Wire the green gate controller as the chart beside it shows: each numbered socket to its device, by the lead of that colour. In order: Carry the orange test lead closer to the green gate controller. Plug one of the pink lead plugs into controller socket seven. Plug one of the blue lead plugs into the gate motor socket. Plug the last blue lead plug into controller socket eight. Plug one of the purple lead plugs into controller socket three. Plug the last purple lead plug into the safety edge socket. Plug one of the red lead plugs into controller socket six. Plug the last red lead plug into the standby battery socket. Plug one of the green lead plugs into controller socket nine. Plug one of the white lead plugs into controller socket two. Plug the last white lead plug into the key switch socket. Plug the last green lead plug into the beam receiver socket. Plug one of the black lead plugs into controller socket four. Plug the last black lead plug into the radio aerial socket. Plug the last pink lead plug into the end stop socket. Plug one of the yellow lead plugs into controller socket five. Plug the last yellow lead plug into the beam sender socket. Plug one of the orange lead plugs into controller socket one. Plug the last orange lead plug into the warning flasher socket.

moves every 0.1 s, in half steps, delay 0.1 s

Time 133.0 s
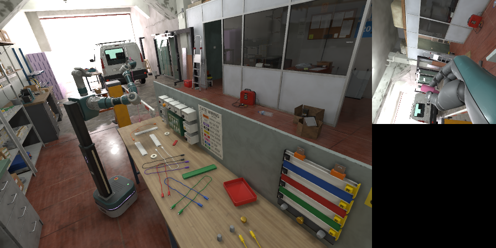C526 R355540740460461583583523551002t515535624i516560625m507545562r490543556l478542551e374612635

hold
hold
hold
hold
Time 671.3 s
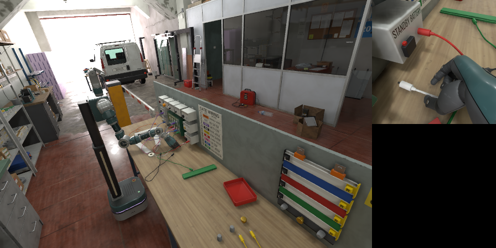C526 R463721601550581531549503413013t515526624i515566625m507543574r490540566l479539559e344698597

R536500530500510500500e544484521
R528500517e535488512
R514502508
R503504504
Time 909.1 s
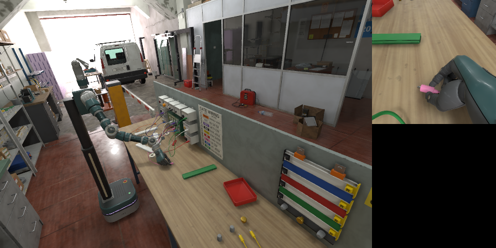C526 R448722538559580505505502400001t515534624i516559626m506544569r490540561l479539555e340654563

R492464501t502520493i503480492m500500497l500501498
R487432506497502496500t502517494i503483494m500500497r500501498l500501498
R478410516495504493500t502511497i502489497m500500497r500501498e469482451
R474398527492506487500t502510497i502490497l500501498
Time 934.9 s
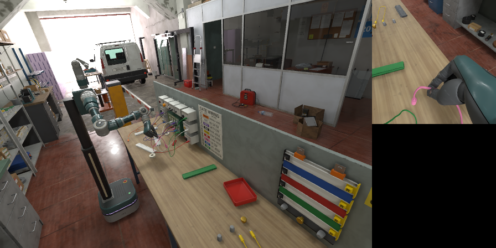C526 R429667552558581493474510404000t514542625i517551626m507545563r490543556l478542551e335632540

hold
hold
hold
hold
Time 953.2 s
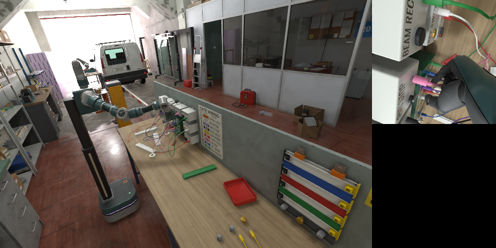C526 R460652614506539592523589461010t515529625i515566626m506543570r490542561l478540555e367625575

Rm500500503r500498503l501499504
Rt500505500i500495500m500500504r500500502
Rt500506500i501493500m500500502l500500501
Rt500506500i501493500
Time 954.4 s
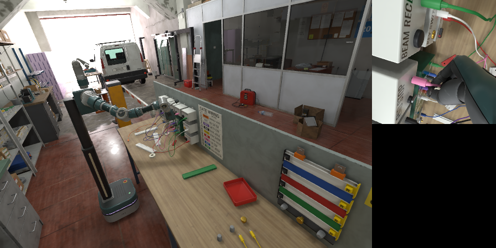C526 R460652613506539592523589461000t515541625i517553626m506543574r490540566l479539560e367624574

R502494502t501507498i501493498
R503496506500500500500t501514495i502485494m500500498r500500498l500500498
R503498508t502520492i503479491m500500497r500500497l501500497
R504498509t503521492i504478491m500500497
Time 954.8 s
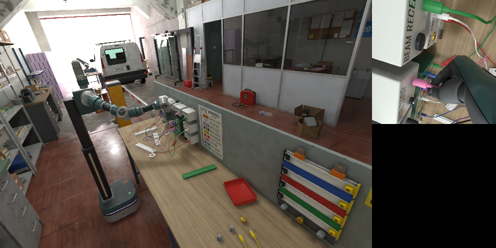C526 R461651612506539592523589461000t514543625i516552626m506544573r490540565l479539558e368623576

R503498508t503520492i504479491m500500497r500500497l501501497
R501498508t503517494i503481492m500500497r500500497
R504498509t504519493i504480492m500500497l500500498
Rt504520492i504480491m500500497r500500497l500500498
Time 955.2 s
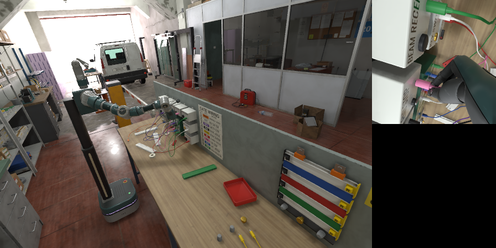C526 R463651613506539592523589461000t513543625i517551626m506544569r490540561l479540555e370621578

R502498510m500500497l500500498
Rm500500497r500501497l500501498
Rt505520493m500500497l500501498
Rm500501498
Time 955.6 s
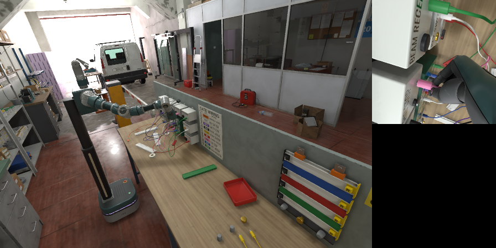C526 R463652614506539592523589460000t512544625i517552626m506544565r491541558l479541553e370621579

Rm500501498r499501499l500501499
R501494506r499501499l500501499
R504494511
R507494515500498498500r500501499
R507496515
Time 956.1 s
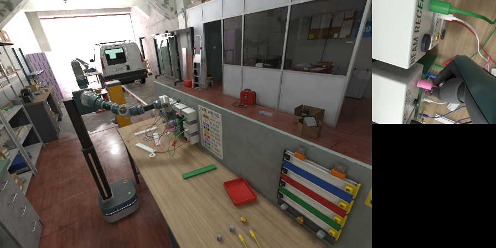C526 R463652614506539592523589460000t512544625i516552626m506545563r490542557l478542551e371620580

R504496513
hold
hold
hold
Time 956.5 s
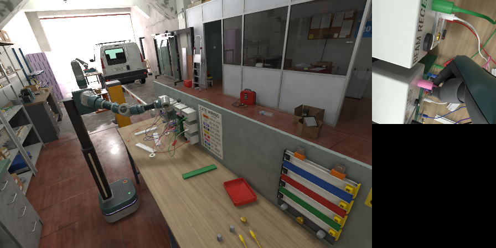C526 R464652614505540592523589460000t512544625i516552626m506545563r490543556l478542551e371619582

R502496510t504515494i503483493m500500501r500500501l500500501
R497496509t504501498i501496497m500500504r500499504l501498504
Rt503487500i498510500m500500506r500497506l501498506
R501494506t502483500i497515500m500498508r500499505l501498506
R500488490t501485500i497515500m500499508r500499503l500499504
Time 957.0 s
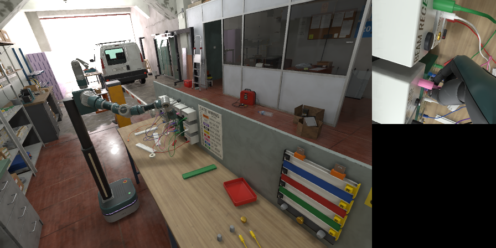C526 R464652615506540592523589460000t514541624i517554625m506545566r490541560l479540555e371620581

R497480472i499508500r500500504
R488472457497500492500t500497500i500502500l500500502
R477464451493502485500
R463462450488502480500r500500501
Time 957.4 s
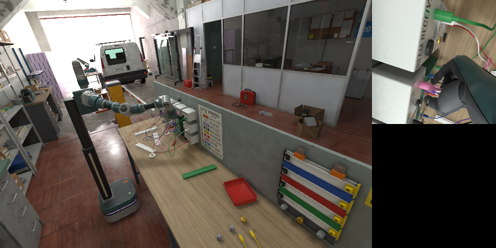C526 R465649611506540591525588460014t515526624i515568625m506544574r490540565l479539559e371618579

R458462457488502478500
R462468468490500479500e457512432
R472476481493500485500
R484488491497500492500
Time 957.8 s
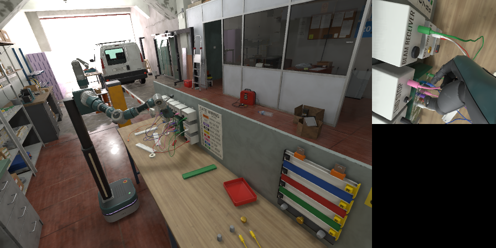C526 R458642601514546588537580452014t515526625i515567626m506544574r490540566l479539560e361624562

hold
hold
hold
R478500482509502506500t500503500i500497500
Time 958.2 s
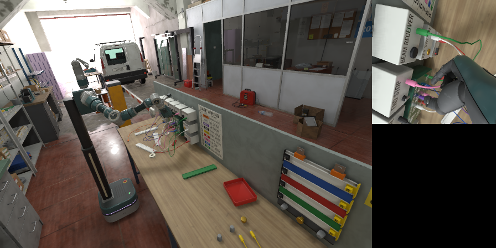C526 R457640600515547587540578451014t515526625i515567626m506544574r490540566l479539560e359624559

R460504460519506513500t500506500i500494500
R440512440528510517500
R427520434530510521500t500505500i500494500
R425530442521508517500t500505500i500494500
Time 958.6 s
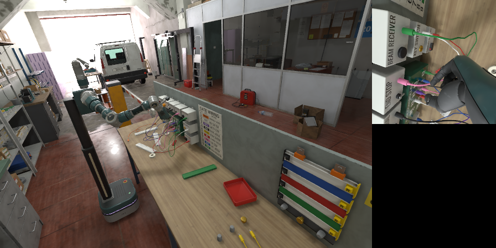C526 R451641593516538591531586459007t515531625i515563626m506544574r490540566l479539560e354625553

R430540460510506508500t500505500i501494500
R428552474498504502500t500505500i501494500
R425562481489502498500t500505500i501494500
R420572484483500495500t500505500i501495500
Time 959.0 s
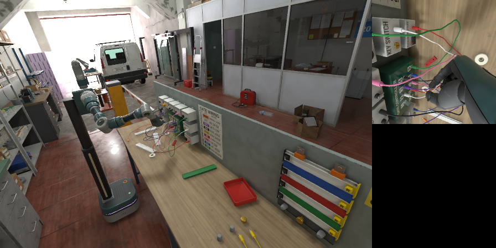C526 R436649583518530594523591466000t515536625i516556626m506544574r490540566l479539560e339629541

R418578486479500494500t500505500i500496499
R417582490474502492500t500504498i501494498
R420584498470502489500t500506498i500494498m500500498r500500498l500500498
R426584507465502486500t500504499i500498500m500500497
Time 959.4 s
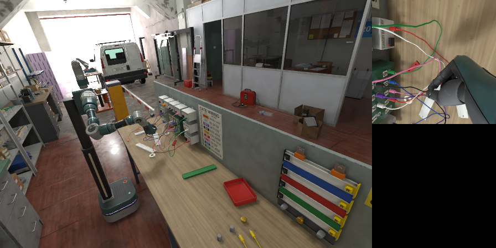C526 R421666580520543588527584453000t515539625i517551625m506544574r490540566l479539560e321638536

R432582518462502482500m500500498r500500499
R444574526462502482500t501507498i501496499
R457564530462502482500t501507498m500500499r500501499l501500499
R467556532465502484500m500500498r500501498l501500498
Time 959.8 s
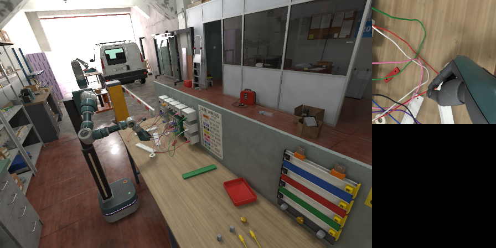C526 R407684582528561574534566433000t515540625i517552626m506544572r490540564l478539558e306644536

R469552532467502484500m500500497r500500497l500501498
R473550533467502484500t500505498r500500498
R473548531467502484500
R477542531471502485500i500495498
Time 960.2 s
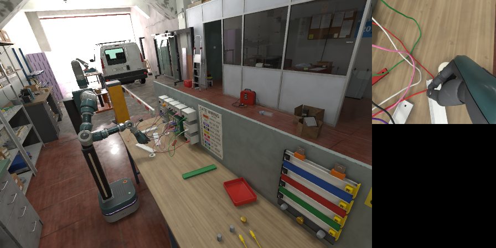C526 R401696588537573557540543419000t515541625i517552626m506544569r490541562l478540556e300650540

R478538526474502488500i501495498e488530526
R483528519480502489500l501500499e494522521
R488520512486502492500i501496499r500501499
R493510507
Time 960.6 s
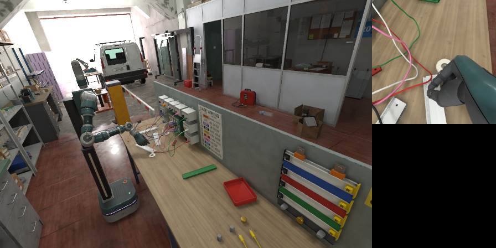C526 R397704593545579542542523412000t515541624i517552626m506544569r490541561l478540555e298657546

Rt501504498m500500499
hold
hold
hold
hold
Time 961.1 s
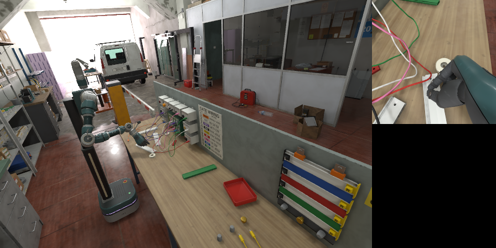C526 R397705593546579540542520411000t515540624i517551626m506544568r490542561l479540555e297658547

R500498502
R502500502
R502500500498500500500t500504499
hold
Ri500497499
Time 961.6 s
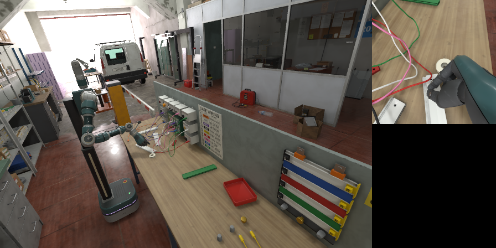C526 R397705593546579539542520411000t515540624i517551626m506544568r490542561l479540555e297658547

Ri501497499
R499504508500500498500
R505516517495498497500i501497499
R509528529491496496500
R513538538489494494500
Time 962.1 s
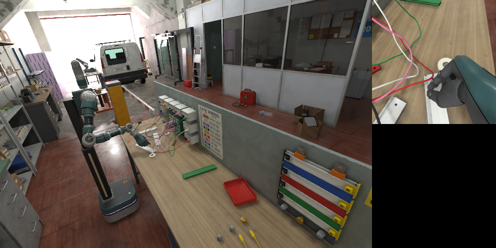C526 R398707595547580538543517411000t515540624i518552626m506544568r490542561l479540555e298660549

R513546540489494494500
R512550534491496496500e517524536
R509548525493498497500e513516526
R504540511
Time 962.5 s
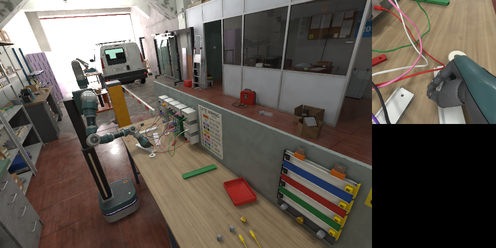C526 R401717602549581534546509412000t515540624i518552626m506544568r490542561l479540555e301665557

R499526504
hold
hold
hold
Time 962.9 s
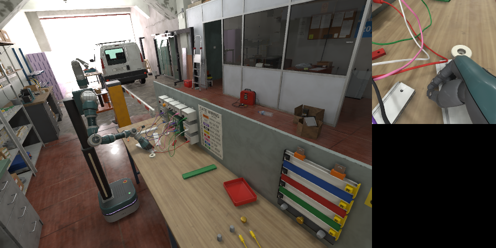C526 R402722603549581533546508412000t515540624i518552626m506544568r490542561l479540555e301667560

R491498497
R483498497i500497499
R475498494
R471498495500498498500
R468500493
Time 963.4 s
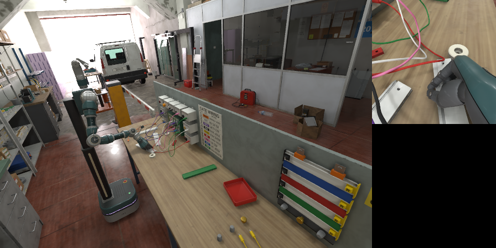C526 R399722602549581533546508412000t515540624i518552626m506544568r490542561l479540555e299667558

R468500493
R468498493
R468498493t501506498i501495498e481490483
R468500493t501508497i501492497m500500499r499500499l500500499e483488483
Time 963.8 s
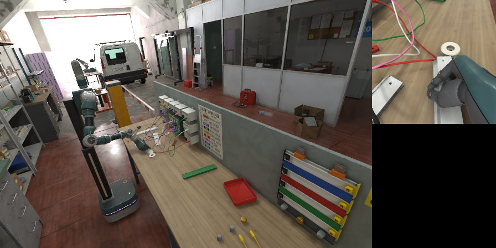C526 R393722601549580534547508412000t515540624i518552626m506544568r490542561l479540555e294665556

R470500493t501507498i501494498m500501498r499500498
R475498496t501508498i501492497m500501498l500501498
R481500497t501510497i501490496m500501497r500501498
R490500500t501511497i501488496r500501498l500501498
